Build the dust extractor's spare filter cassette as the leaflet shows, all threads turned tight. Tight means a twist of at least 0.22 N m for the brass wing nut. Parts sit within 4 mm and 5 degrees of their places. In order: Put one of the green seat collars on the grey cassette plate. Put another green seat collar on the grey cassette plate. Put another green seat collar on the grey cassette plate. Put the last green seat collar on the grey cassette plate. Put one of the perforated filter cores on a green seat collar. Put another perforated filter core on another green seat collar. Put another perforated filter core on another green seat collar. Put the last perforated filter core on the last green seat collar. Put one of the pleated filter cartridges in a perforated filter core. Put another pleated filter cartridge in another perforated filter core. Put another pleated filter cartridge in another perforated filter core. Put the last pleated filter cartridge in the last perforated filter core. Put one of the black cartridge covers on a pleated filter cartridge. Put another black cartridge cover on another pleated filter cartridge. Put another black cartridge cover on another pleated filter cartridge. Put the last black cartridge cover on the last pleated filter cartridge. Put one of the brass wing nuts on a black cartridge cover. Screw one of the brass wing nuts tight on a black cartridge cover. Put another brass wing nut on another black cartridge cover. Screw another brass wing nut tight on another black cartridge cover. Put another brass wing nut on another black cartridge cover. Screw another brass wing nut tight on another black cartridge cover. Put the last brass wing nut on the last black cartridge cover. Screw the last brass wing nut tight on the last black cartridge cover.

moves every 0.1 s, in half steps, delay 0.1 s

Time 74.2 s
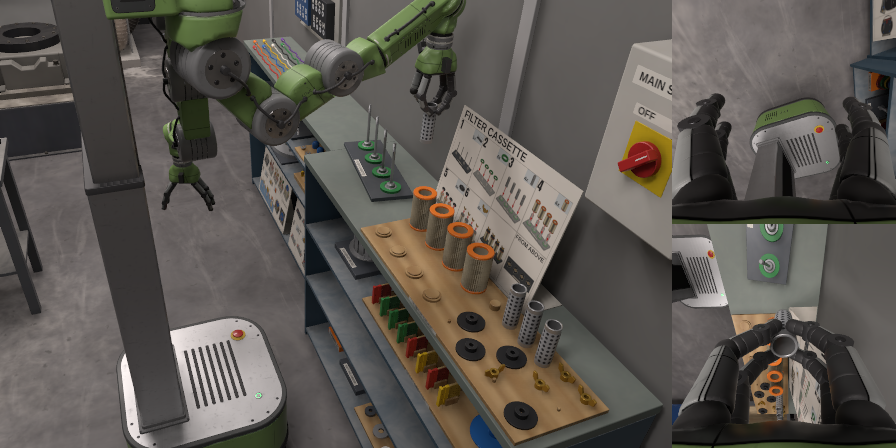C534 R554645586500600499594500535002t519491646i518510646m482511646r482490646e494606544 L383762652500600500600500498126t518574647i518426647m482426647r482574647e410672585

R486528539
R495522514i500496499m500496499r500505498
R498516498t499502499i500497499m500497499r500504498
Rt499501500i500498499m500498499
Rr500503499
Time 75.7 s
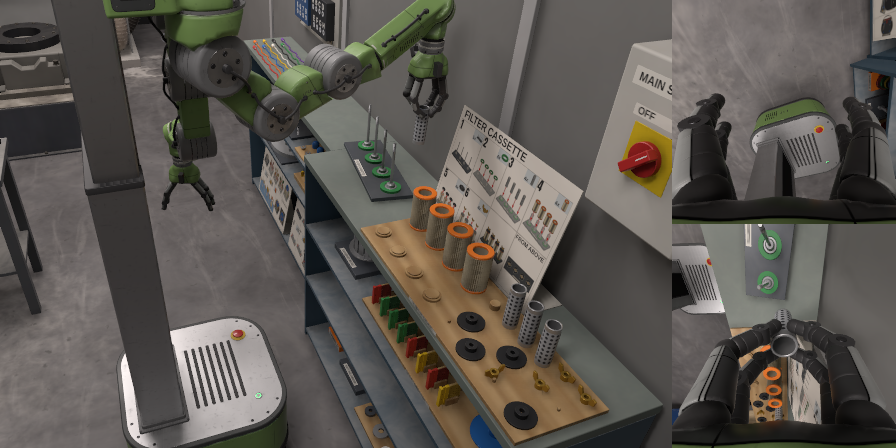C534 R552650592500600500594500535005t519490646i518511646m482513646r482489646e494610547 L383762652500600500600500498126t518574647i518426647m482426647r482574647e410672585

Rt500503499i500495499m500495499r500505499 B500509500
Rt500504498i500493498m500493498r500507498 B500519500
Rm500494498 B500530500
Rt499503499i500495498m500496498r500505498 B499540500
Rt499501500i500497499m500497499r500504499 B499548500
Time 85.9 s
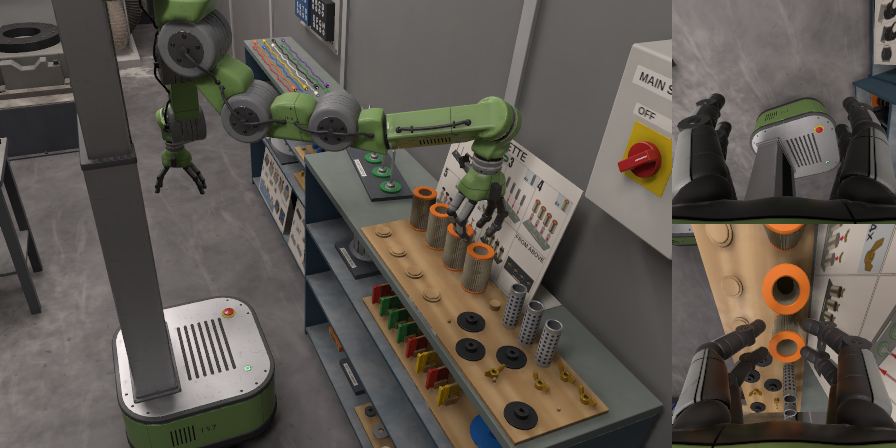C534 R574680499500600500594500535039t519473647i518528647m482528647r482472647e498625512 L374762670500600500600500499126t518574647i518426647m482426647r482574647e401672604

B499439501
B499444501
B500450500
R496496504 B500456500
B500464500
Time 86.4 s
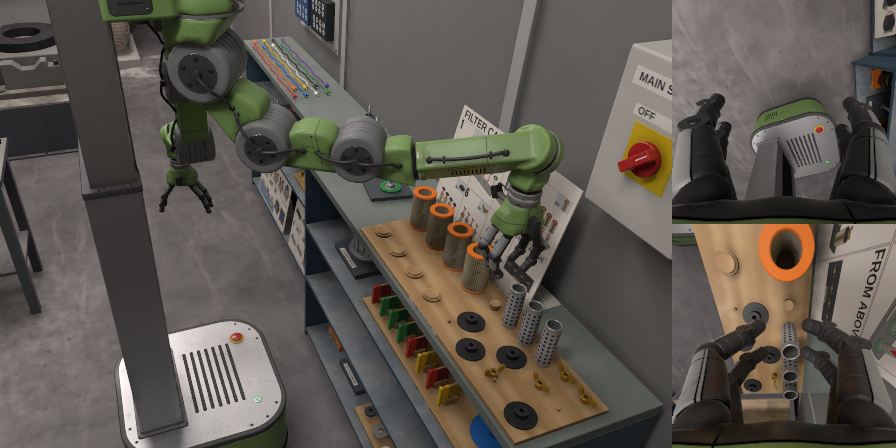C534 R584680472500600501594500535039t519473647i518528647m482528647r482472647e508625485 L383762643500600500600500499126t518574647i518426647m482426647r482574647e411672578

B500473501
B500482500
B500491500
hold
hold
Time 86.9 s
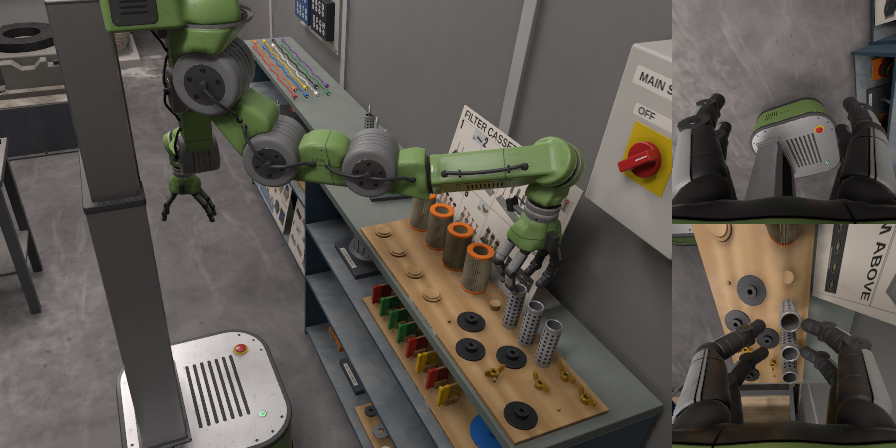C534 R587680464500600501594500535039t519473647i518528647m482528647r482472647e511625478 L386762636500600500600500499126t518574647i518426647m482426647r482574647e413672570

hold
hold
hold
hold
hold
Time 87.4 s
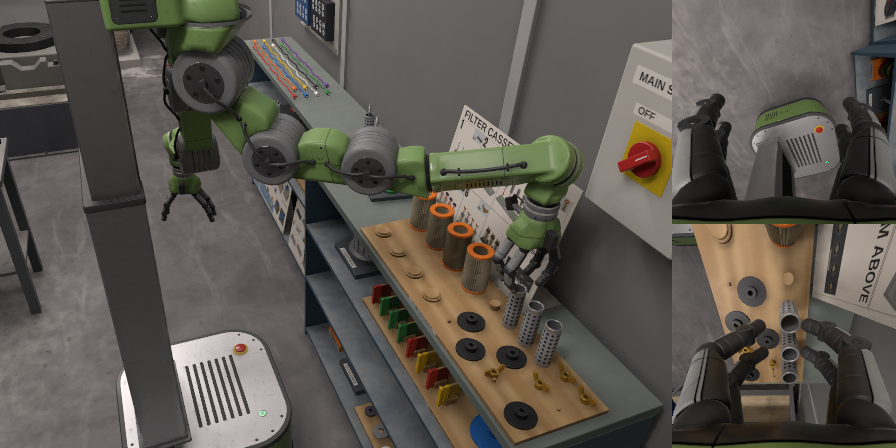C534 R586680465500600500594500535039t519473647i518528647m482528647r482472647e511625478 L386762636500600500600500499126t518574647i518426647m482426647r482574647e413672570

hold
hold
hold
R503508510t500504500i500495500m500496500r500505500
R507522520t500505500i500494500m500495500
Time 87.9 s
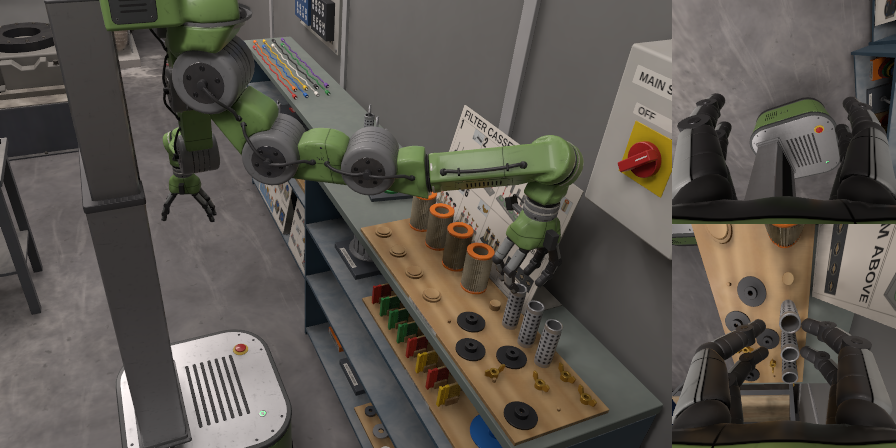C534 R587680466500600500594500535037t519473647i518527647m482527647r482473647e511625478 L386762636500600500600500499126t518574647i518426647m482426647r482574647e413672570

R505536518t500505500m500495500
R501542508t500504499i500494498m500494499r500507498
R498536502t500501500i500499500m500498500r500501500
R498524500
R498510500
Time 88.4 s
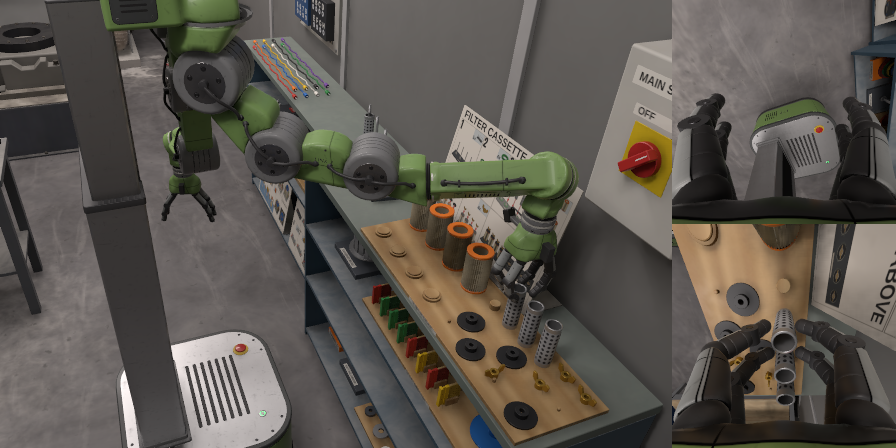C534 R588690468500600500594500535027t519478646i518521647m482521646r482479647e512629479 L386762636500600500600500499126t518574647i518426647m482426647r482574647e413672570

Ri500501500r500499500
hold
hold
Rt500505500i500494500m500494500r500506500
Rt500511500i500489500m500489500r500511500
Rt500503499i500495498m500495498r500505498
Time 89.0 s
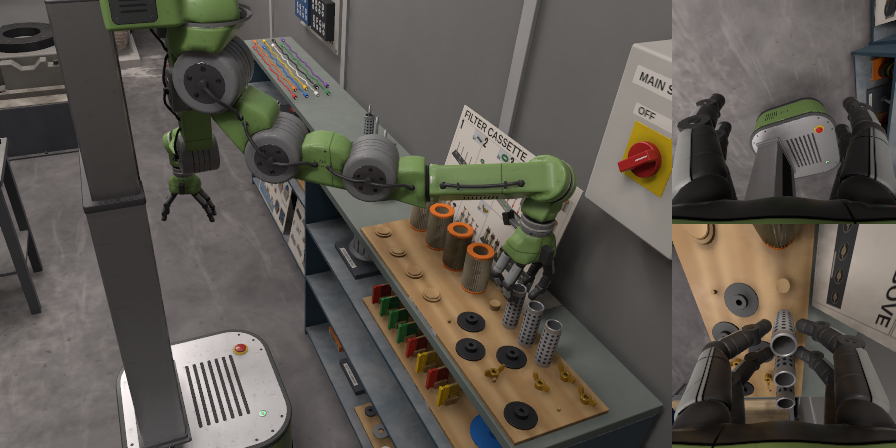C534 R588690468500600500594500535018t519483647i518517647m482517647r482482647e511629479 L386762636500600500600500499126t518574647i518426647m482426647r482574647e413672570

Rt500501500i500498500m500499500r500502500
Rt500503500i500497500m500497500r500504500
Rt500505499i500494499m500494499r500506499
Rt500501500i500499500m500499500r500501500
Rt500501500i500499500m500499500r500501500
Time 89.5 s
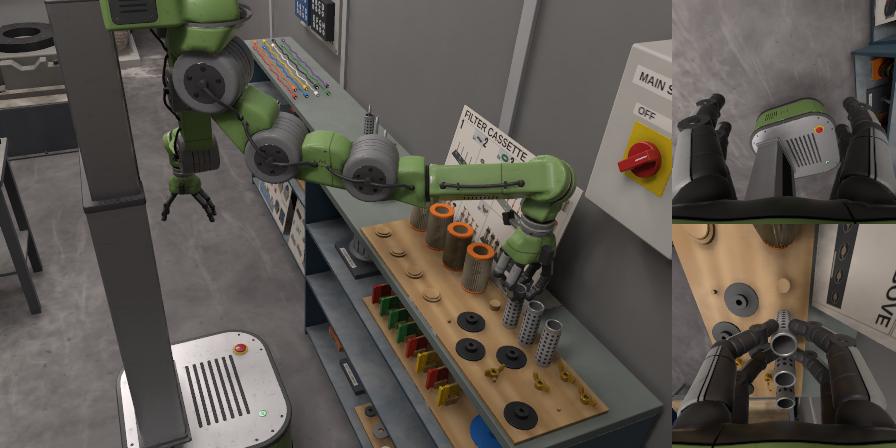C534 R588690468500600500594500535010t519487646i518513646m482512646r482487646e511629479 L386762636500600500600500499126t518574647i518426647m482426647r482574647e413672570

Rt500505498i500493497m500494497r500507497
Rt500510496i500486494m500487494r500514494
Rt500510495i500484493m500485493r500516493
Rt499509496i500486494
R498486500m500488495
R498466500
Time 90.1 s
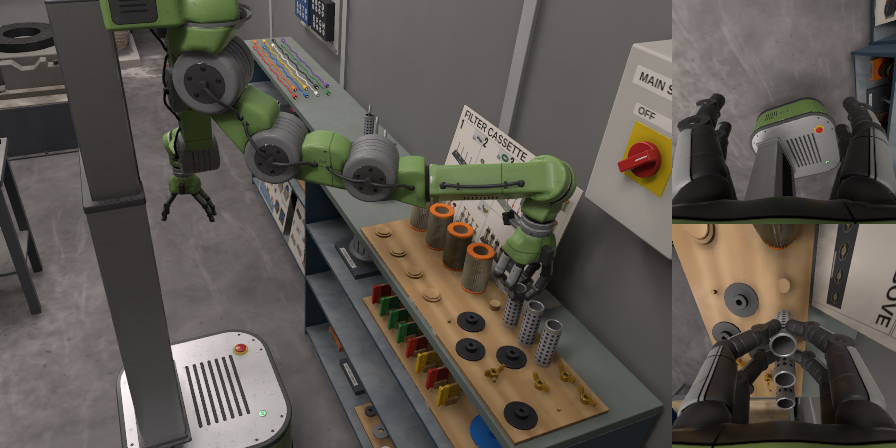C534 R588690468500600500594500535003t519490645i518509645m482509645r482490645e511629479 L386762636500600500600500499126t518574647i518426647m482426647r482574647e413672570

R496440504
R493416512
R486406533
R476412558
R469422580
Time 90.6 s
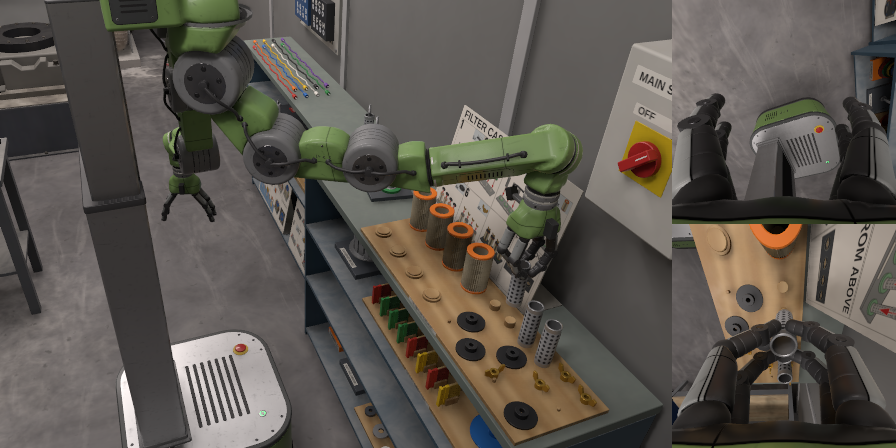C534 R586672472501600500594499535003t519490645i518509645m482509645r482491645e510623482 L386762636500600500600500499126t518574647i518426647m482426647r482574647e413672570

R464434592e477470544 Le500502500
R462442597
R462448601
R462452603
R463458605
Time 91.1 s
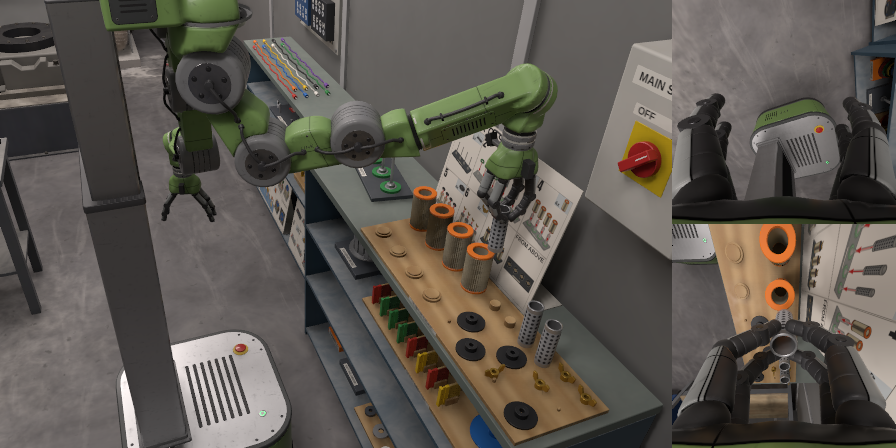C534 R578657496501600500594499535003t519490645i518509645m482509645r482491645e503617493 L386762636500600500600500499126t518574647i518426647m482426647r482574647e414672570

R463460605
R463462605
R463462605
R462464603
R465466604
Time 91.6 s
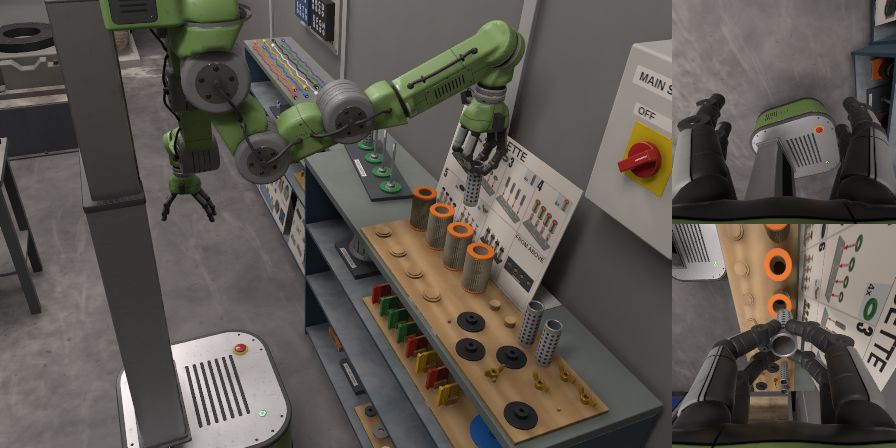C534 R569648520500600500594500535003t519490645i518509645m482509645r482491645e499612503 L386762636500600500600500499126t518574647i518426647m482426647r482574647e414672570

R465466604
R465468604
R465470606
R465478606
R467482606
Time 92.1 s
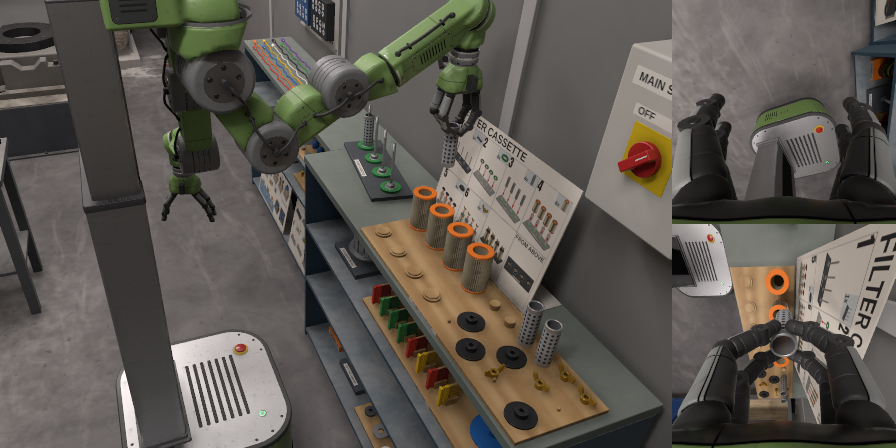C534 R560639551500600500594500535003t519490645i518509645m482509645r482491645e496604519 L386762636500600500600500499126t518574647i518426647m482426647r482574647e414672570

R467496608
R467510606e498506558
R472532590e497520550 Le500500500
R480550561e494532534
R488554535e495540518 Le500502498
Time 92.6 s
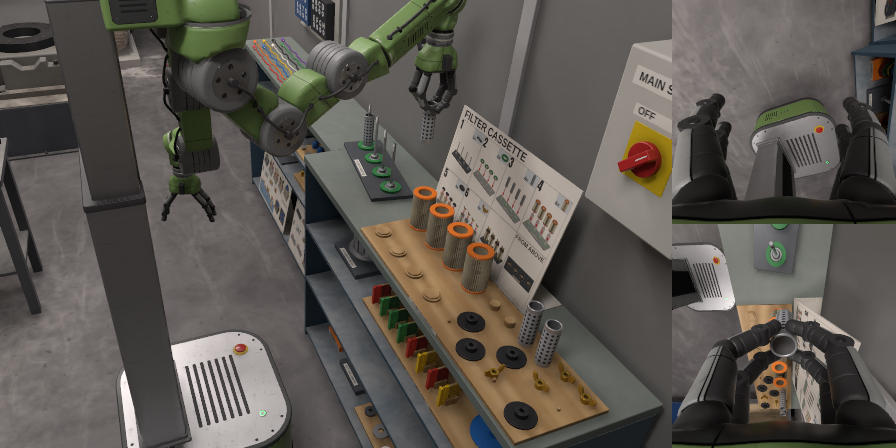C534 R552642577499600499594501535003t519490645i518509645m482509645r482491645e496606532 L386762636500600500600500499126t518574647i518426647m482426647r482574647e414673570

R495542512
R498524500
hold
hold
hold
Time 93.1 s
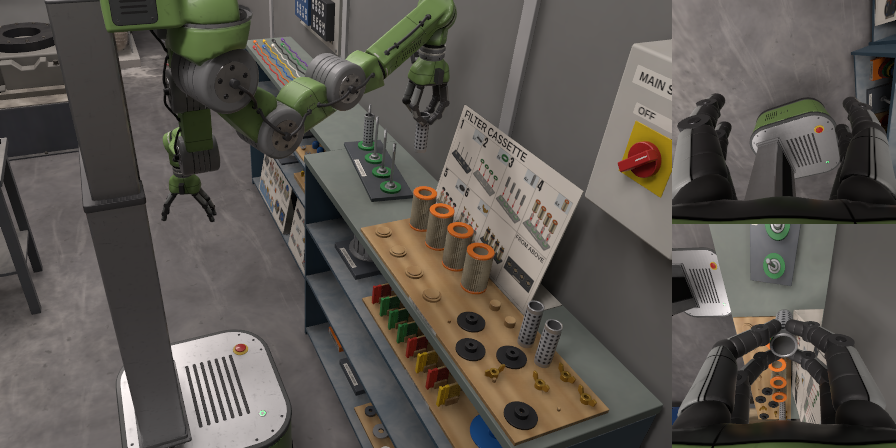C534 R551650581500600500594500535003t519490645i518509645m482509645r482491645e495611533 L386762636500600500600500499126t518574647i518426647m482426647r482574647e414673570

hold
R500500496
R500500494
hold
hold
hold
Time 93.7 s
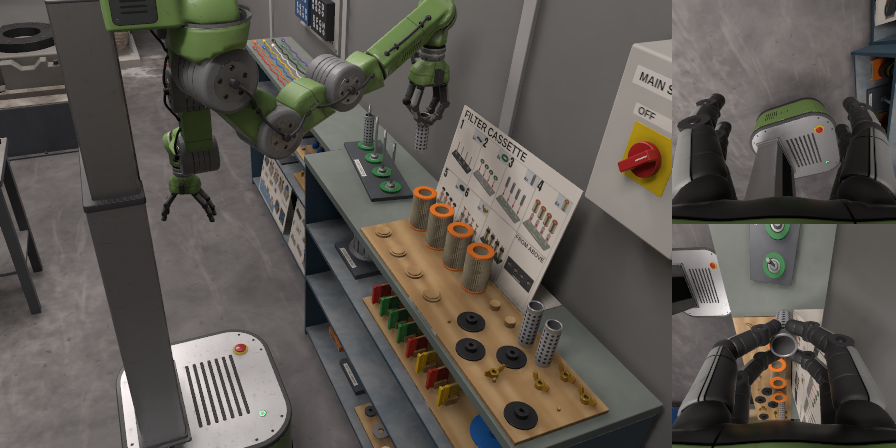C534 R551650580500600500594500535003t519490645i518509645m482509645r482491645e495611533 L386762636500600500600500499126t518574647i518426647m482426647r482574647e414673570

hold
B500506500
B499515500
R498498500 B498527500
B497537500
B497546500
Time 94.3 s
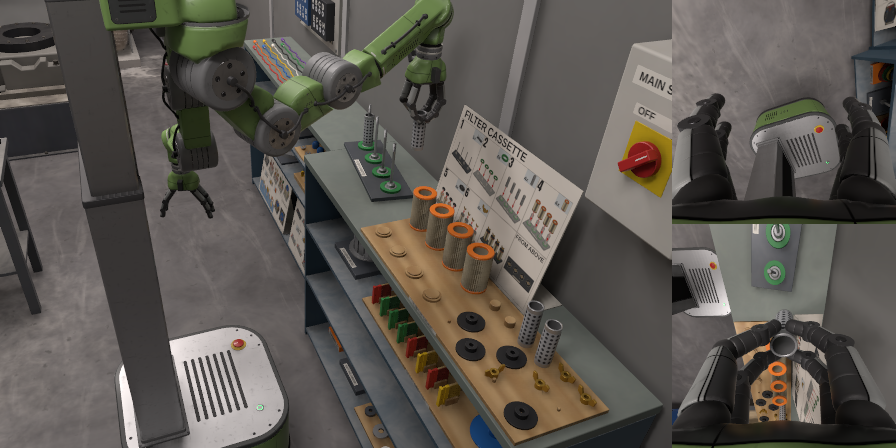C534 R548650588500600501594500535003t519490645i518509645m482509645r482491645e491611541 L382762644500600500600500499126t518574647i518426647m482426647r482574647e410673578

B497552500
B497557500
B496560499
B496561499
B496559500
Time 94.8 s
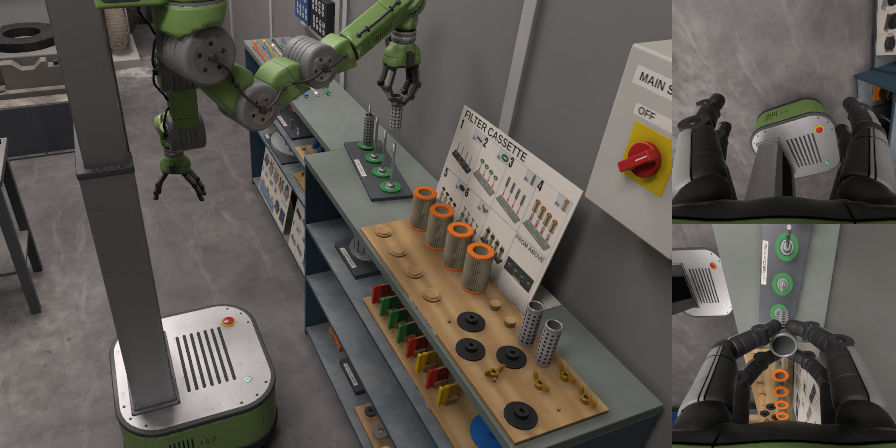C534 R536650615500600500594500535003t519490645i518509645m482509645r482491645e479611568 L370762672500600500600500499126t518574647i518426647m482426647r482574647e398673605

B497555500
B497549500
B497541500
B498532500
B499521500
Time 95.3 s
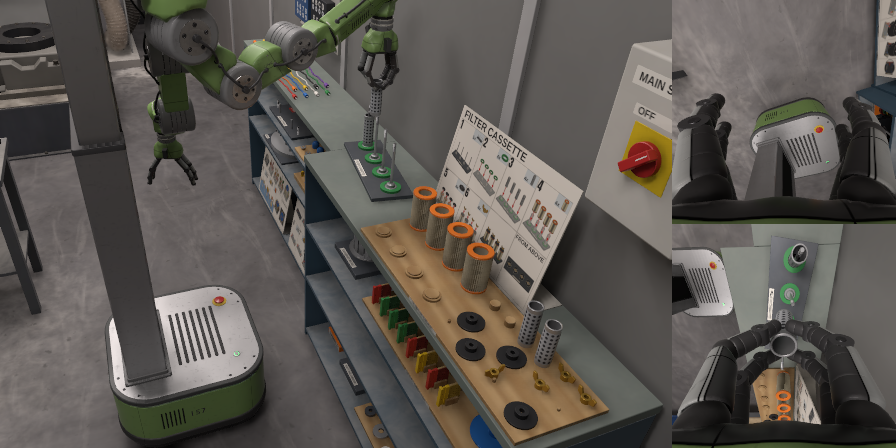C534 R526650637500600500594500535003t519490645i518509645m482509645r482491645e471611587 L361763693500600499600500499126t518574647i518426647m482426647r482574647e389673624

B499510500
hold
hold
hold
hold
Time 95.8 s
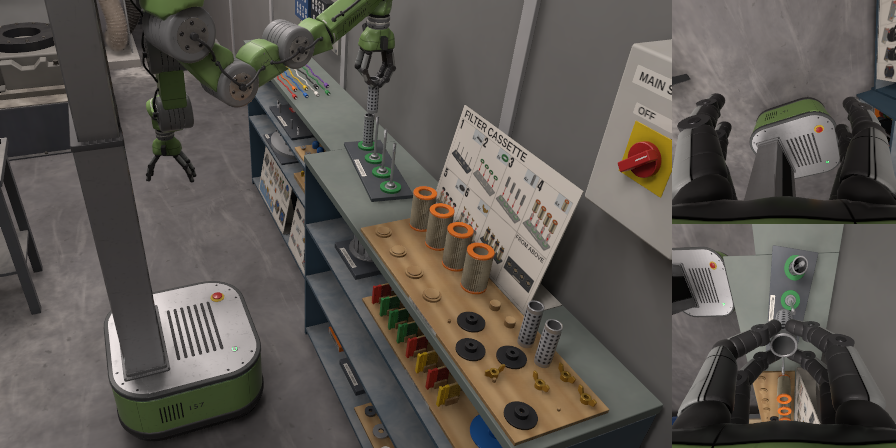C534 R525650639500600500594500535003t519490645i518509645m482509645r482491645e468611592 L359762695500600500600500499126t518574647i518426647m482426647r482574647e387673629

hold
R508498503
R520498503
R524498500
R518498499
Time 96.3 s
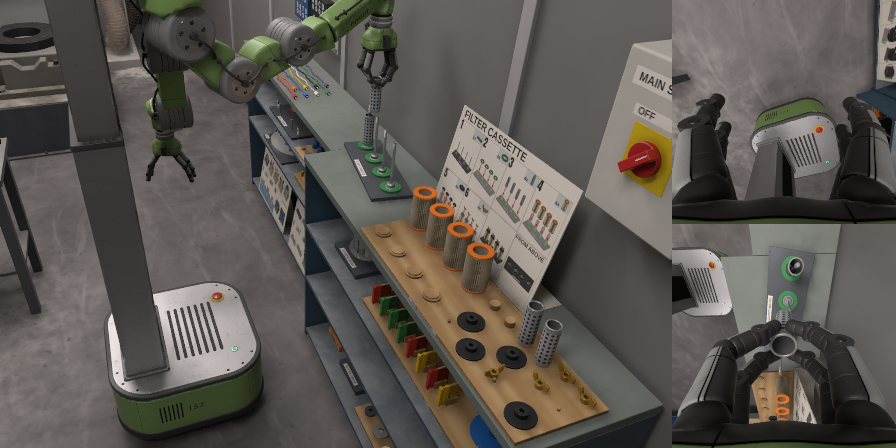C534 R528650641500600500594500535003t519490645i518509645m482509645r482491645e471610594 L359762696500600500600500499126t518574647i518426647m482426647r482574647e387673629

R508498499
hold
R498498498500500498500
hold
hold
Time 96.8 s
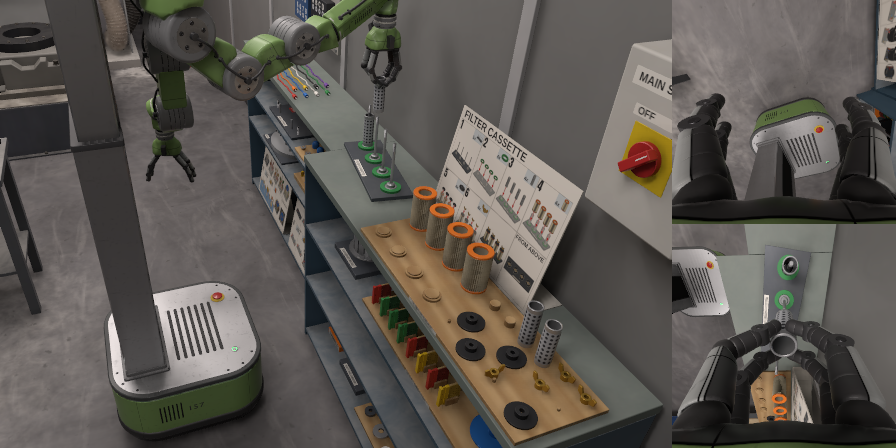C534 R529650641500600500594500535003t519490645i518509645m482509645r482491645e472610594 L359762696500600500600500499126t518574647i518426647m482426647r482574647e387673629

hold
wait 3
R500514498500500502500
R502534498
R502562498
R500582498502500502500
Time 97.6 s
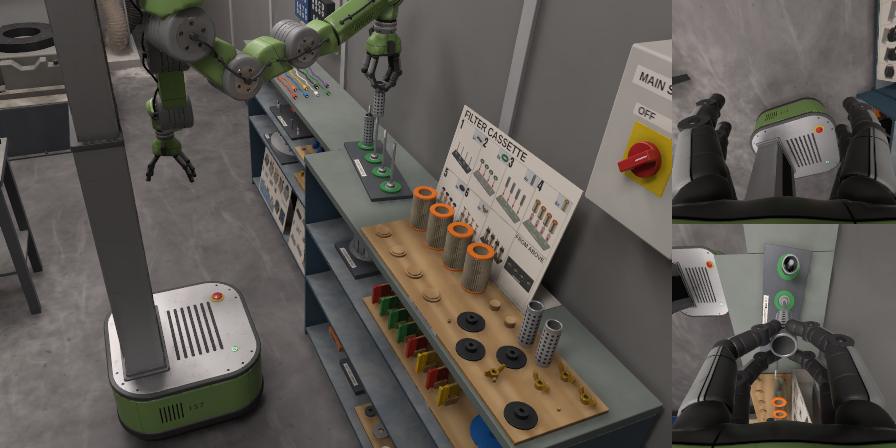C534 R530657641499600500594501535003t519490645i518509645m482509645r482491645e472614594 L359762696500600500600500499126t518574647i518426647m482426647r482574647e387673629

R498596496
R498596496
R498590498
R498576498
R498552498
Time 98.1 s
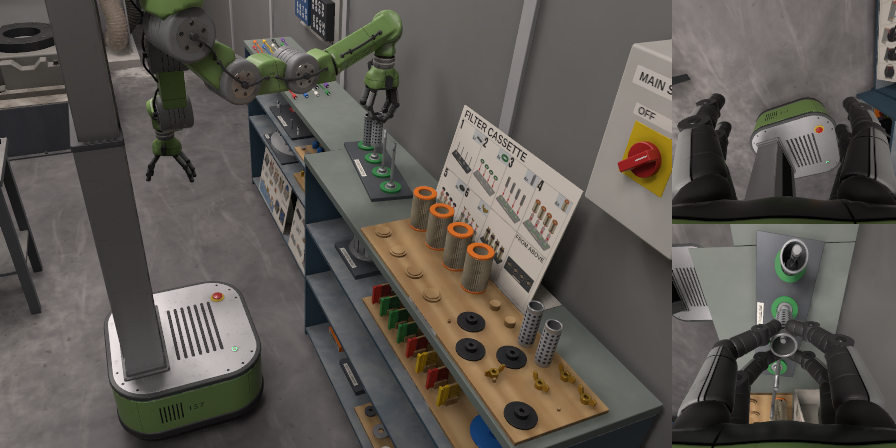C534 R530681641498600500594502535003t519490645i518509645m482509645r482491645e471629593 L359762696500600500600500499126t518574647i518426647m482426647r482574647e387673629

R498534498
R498520498
R498516498
hold
hold
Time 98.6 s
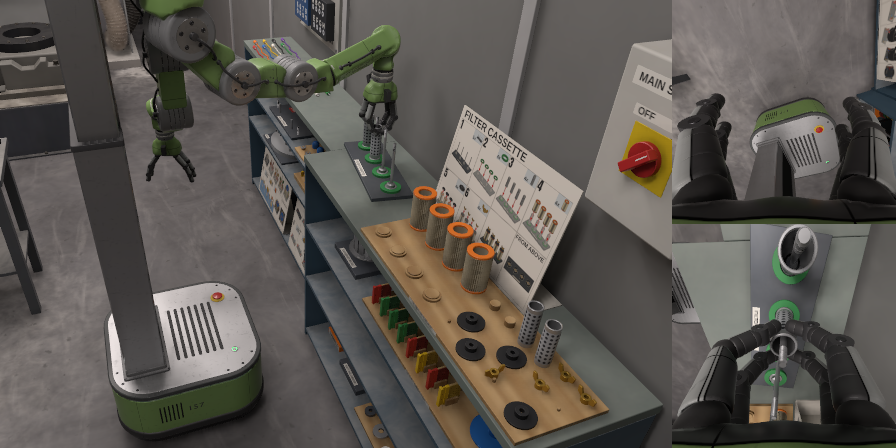C534 R530687641498600500594501535003t519490645i518509645m482509645r482491645e471632592 L359762696500600500600500499126t518574647i518426647m482426647r482574647e387673629

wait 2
R498500498t500506498i500490496m500491497r500510496
R498502498t500502499i500497499m500497499r500503499
Rt500499500i500501500m500501500r500499500
R500500496t500499500i500501500r500499500
Rt500498500i500501500m500502500r500499500
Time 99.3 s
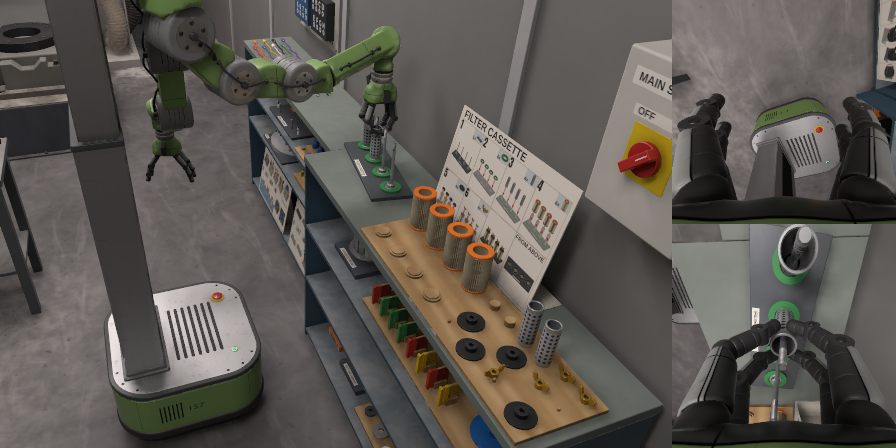C534 R530687641499600500594501535006t519489645i518511646m482511645r482489646e471632592 L359762696500600500600500499126t518574647i518426647m482426647r482574647e387673629

R500496496t500498500i500502500m500502500r500498500
R498480498t499494500i500507500m500506500r500493500
R498458496t499486500i500515500m500515500r500485500e502476502 Le500502500
R501436488t499486501i500516501m500516501r500484500
R504426474t500491501i500510501m500511501r500490501
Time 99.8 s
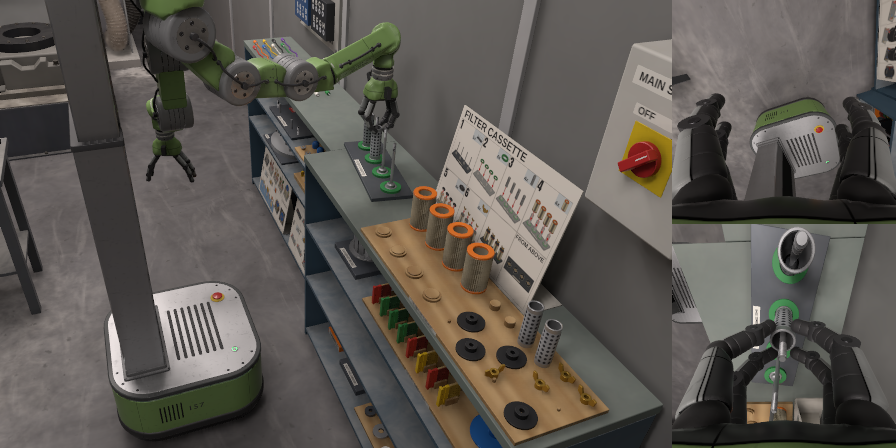C534 R530682641498600501594501535027t518478646i518521646m482520645r482479646e471629592 L359762696500600500600500499126t518574647i518426647m482426647r482574647e387673629

R512434443498500500500
R521452415
R525472396496500500500 L500498498
R527484390496500498500
R527494388496500498500
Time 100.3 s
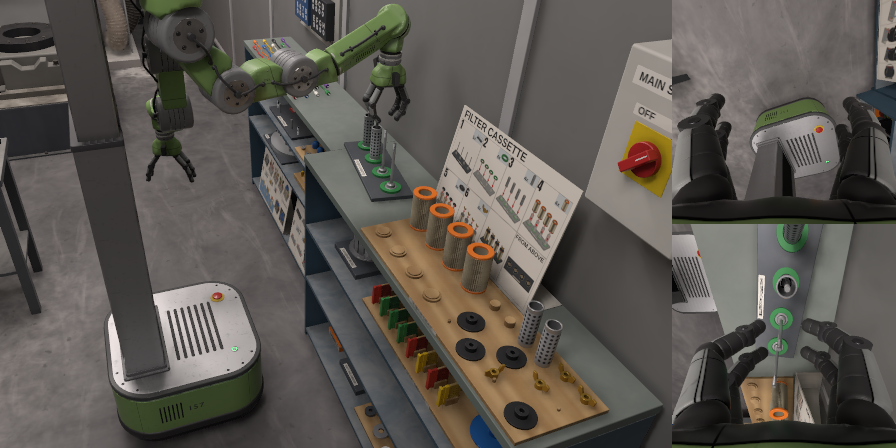C534 R534669622500600499594501535039t518472646i518528647m482528646r482472647e471627582 L359762696500600500600500499126t518574647i518426647m482426647r482574647e387673629

R527498388496500500500
R527502388494500500500e505494450 Le500502500
R529506388494500498500
R527508388
R527508390496500498500
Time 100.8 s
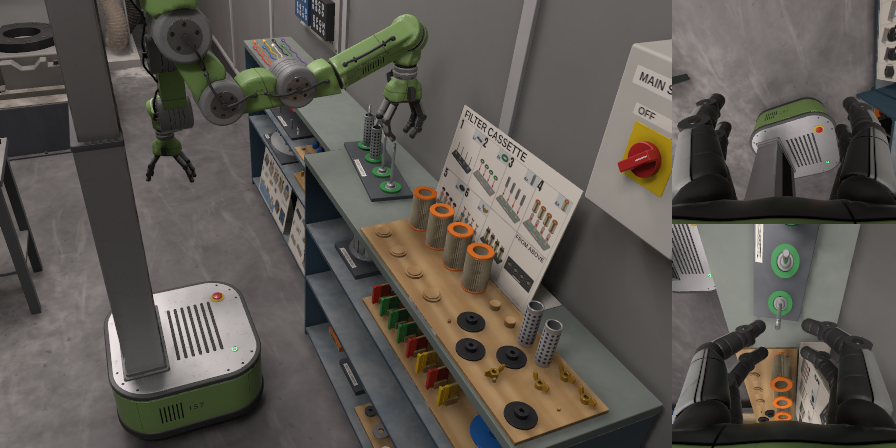C534 R542670594501600496594500535039t518472646i518528647m482528646r482472647e472627568 L359762696500600500600500499126t518574647i518426647m482426647r482574647e387673629

R527510392496500498500
R525512392496500498500
R525514392496500498500
R525514392494500498500e513500457
R525514392e515498459
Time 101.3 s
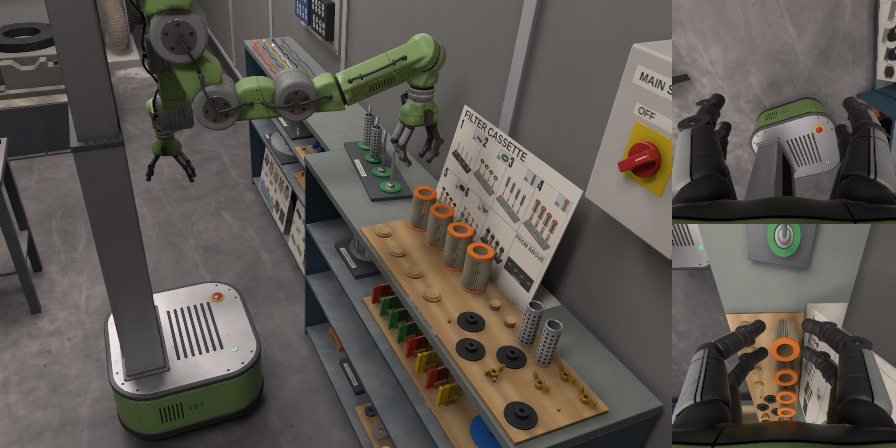C534 R549673566502600494594500535039t518472646i518528647m482528646r482472647e474629557 L359762696500600500600500499126t518574647i518426647m482426647r482574647e387673629

R525514392496500498500e515498457
R527514392496500496500e515498457
R527514394496500496500
R525514394
R523514394496500498500
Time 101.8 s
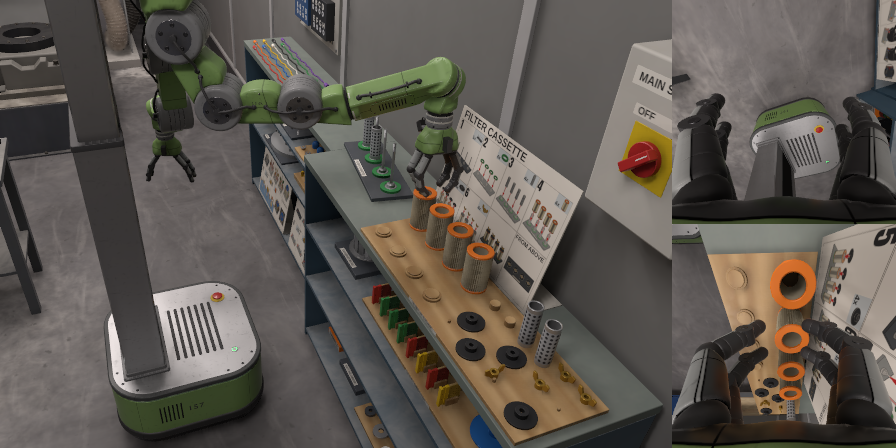C534 R556677538503600491594501535039t518472646i518528647m482528646r482472647e479628545 L359762696500600500600500499126t518574647i518426647m482426647r482574647e387673629

R522510406
R519508425
R513504447
R506502468
R501500486
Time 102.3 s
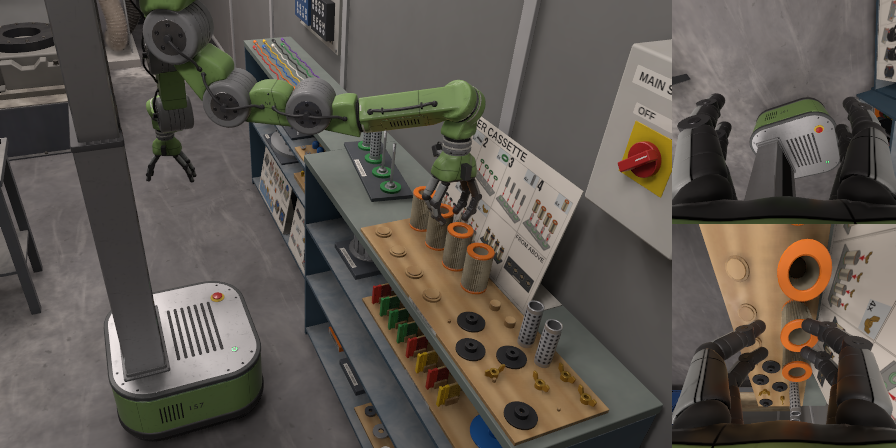C534 R561680519503599490594501535039t518472646i518528647m482528646r482472647e483626538 L359762696500600500600500499126t518574647i518426647m482426647r482574647e387673629

hold
hold
hold
hold
hold
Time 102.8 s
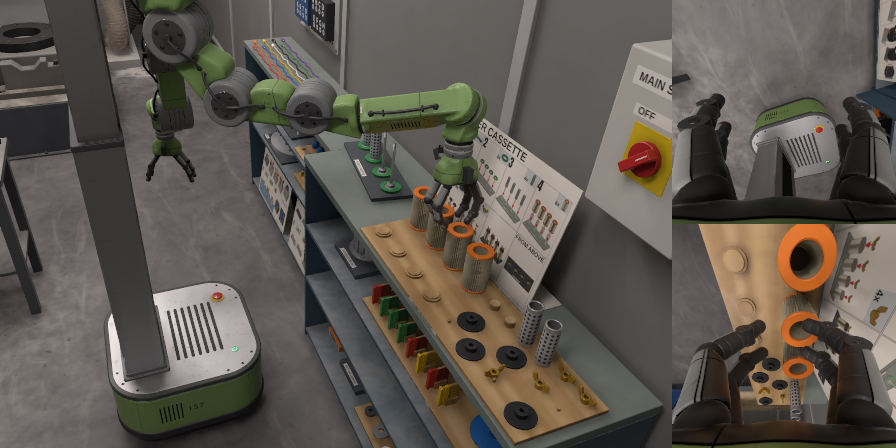C534 R562680517504599489594500535039t518472646i518528647m482528646r482472647e484626537 L359762696500600500600500499126t518574647i518426647m482426647r482574647e387673629

hold
R496498502
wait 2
R498496502
hold
B500497500
B501490500
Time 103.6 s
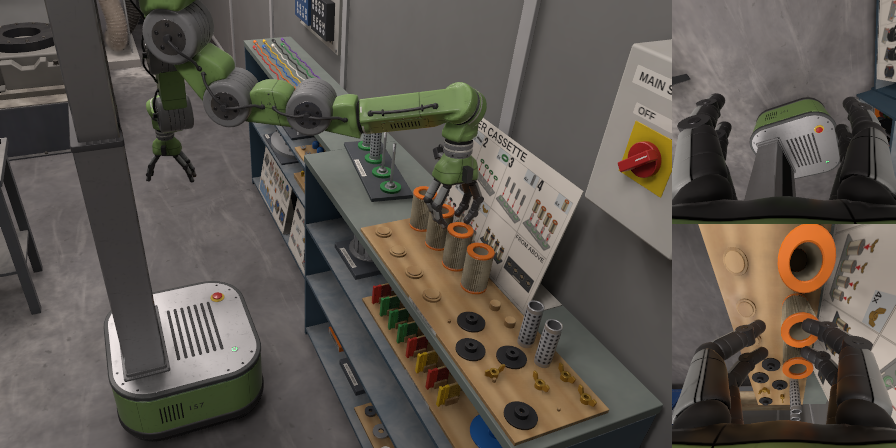C534 R562680517504599489594500535039t518472646i518528647m482528646r482472647e484626537 L359762696500600500600500499126t518574647i518426647m482426647r482574647e387673629

B501480500
B502468500
B503458500
R501504490 B504450500
B504444500
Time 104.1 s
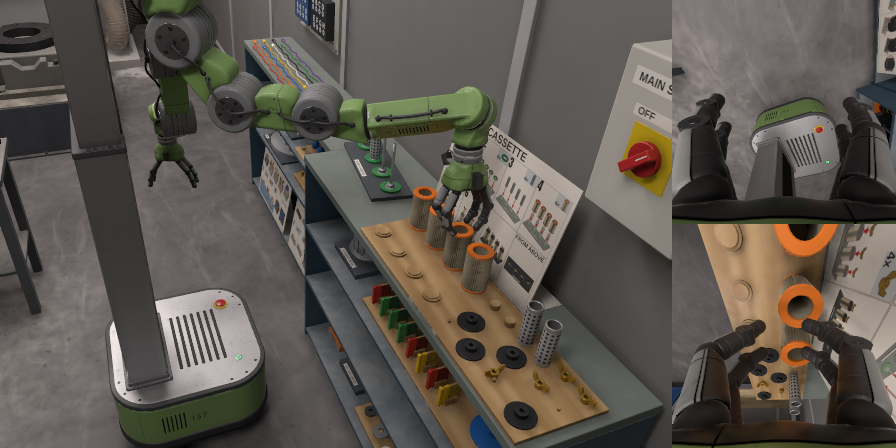C534 R567680504504599489594500535039t518472646i518528647m482528646r482472647e491626521 L365762682500600500600500499126t518574647i518426647m482426647r482574647e394673613

B504440500
B504438500
B504439500
B504441500
B504445500
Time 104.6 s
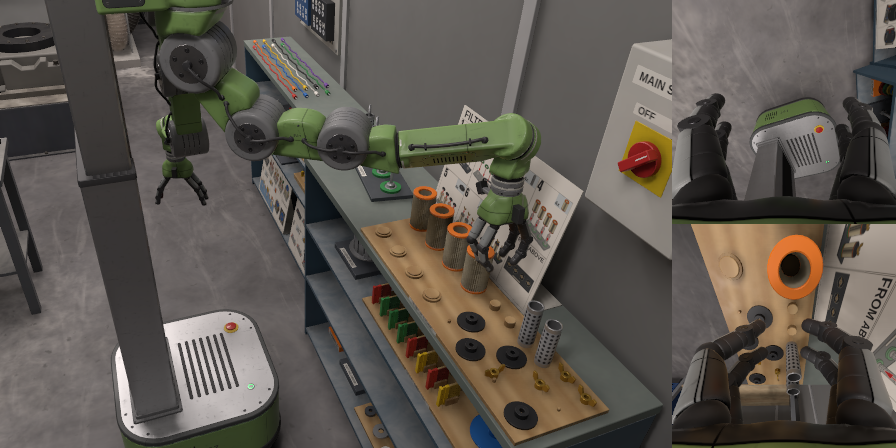C534 R579680478504599489594500535039t518472646i518528647m482528646r482472647e501626498 L377762656500600500600500499126t518574647i518426647m482426647r482574647e404673590

B503451500
B503460500
B502469500
B501479500
hold
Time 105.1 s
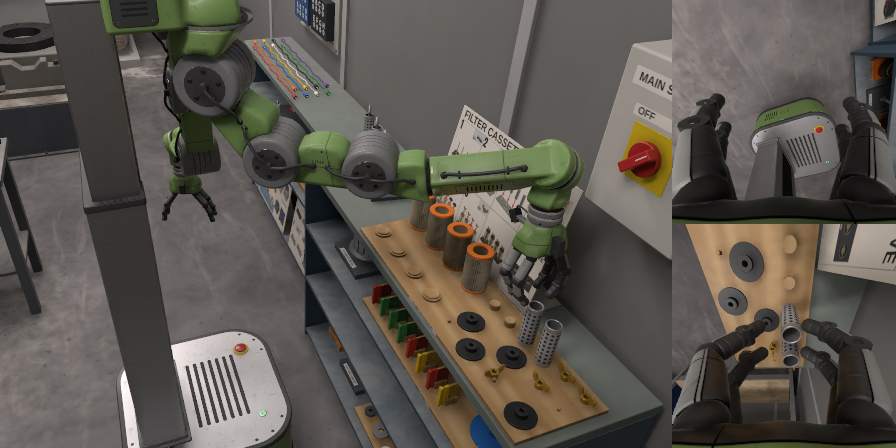C534 R590681455503599489594500535039t518472646i518528647m482528646r482472647e512626475 L388762634500600500600500499126t518574647i518426647m482426647r482574647e415673567

hold
hold
hold
hold
hold
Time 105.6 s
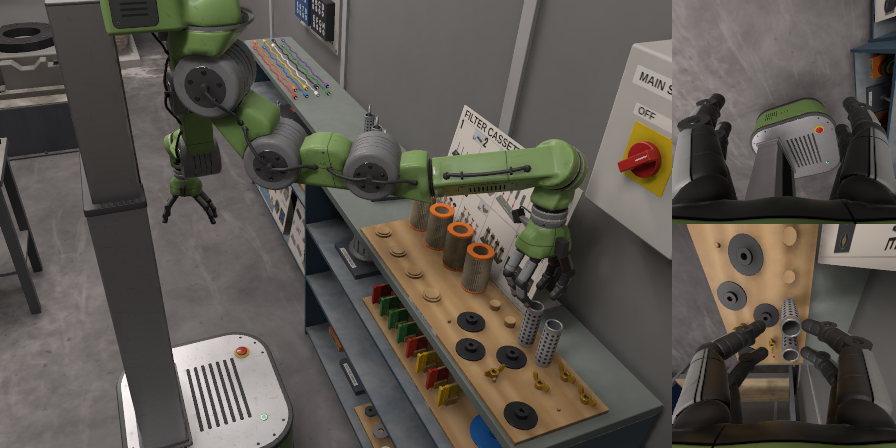C534 R590680455504599489594500535039t518472646i518528647m482528646r482472647e512626474 L388762633500600500600500499126t518574647i518426647m482426647r482574647e415673566

hold
hold
hold
hold
hold
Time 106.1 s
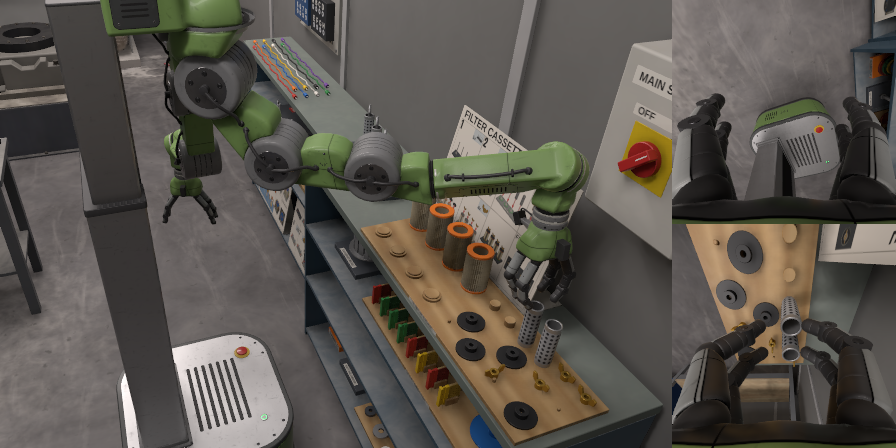C534 R590680454504599489594500535039t518472646i518528647m482528646r482472647e512626474 L388762633500600500600500499126t518574647i518426647m482426647r482574647e415673566

hold
hold
hold
R506510504t500501500i500499500m500499500r500502500
R514522505t500505500i500495500m500496500r500505500
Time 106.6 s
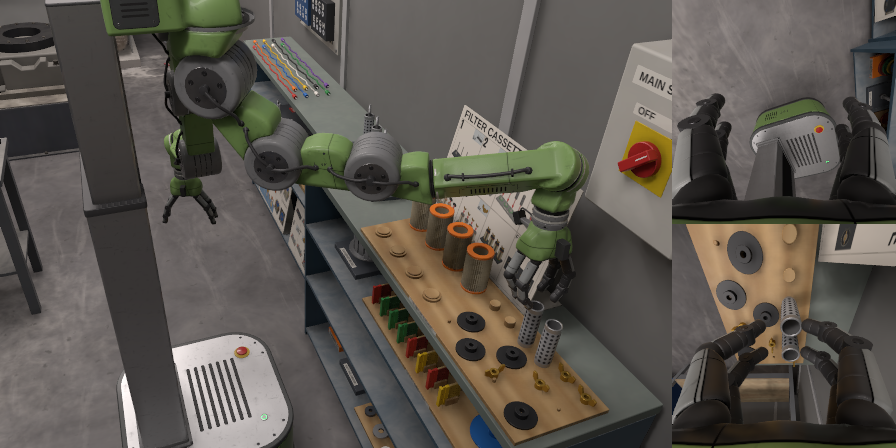C534 R591681454504599489594500535039t518473646i518528647m482528646r482472647e513626474 L388762633500600500600500499126t518574647i518426647m482426647r482574647e415673566

R512536505500502498500r500505500
R504542502t500504500i500496500m500496500r500504500
R498538500m500498500r500503500
R498524500t500505499i500492498m500493499r500508498
R498510500t500501500i500499500m500500501r500501500
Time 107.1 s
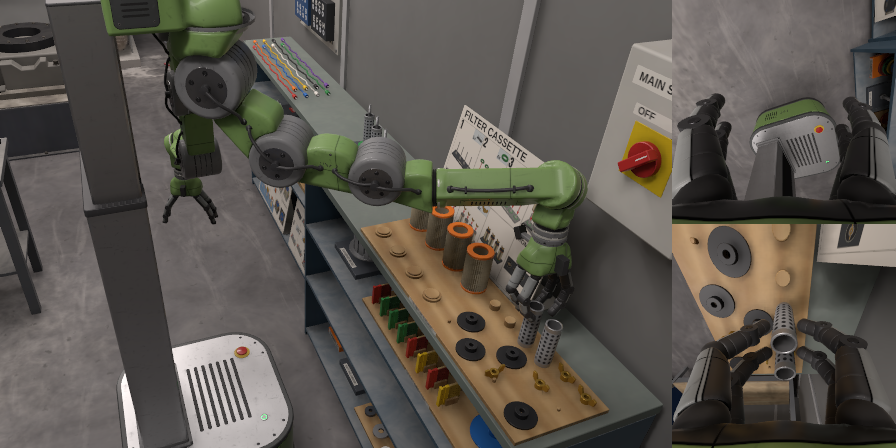C534 R592690455504599489594500534028t518478646i518523646m482523646r482478647e514628475 L388762633500600500600500499126t518574647i518426647m482426647r482574647e415673566

Rt500499500m500500501
hold
hold
Rt500502500i500498500m500497500r500503500
Rt500508500i500492500m500491500r500509500
Rt500502500i500498500m500497499r500502500
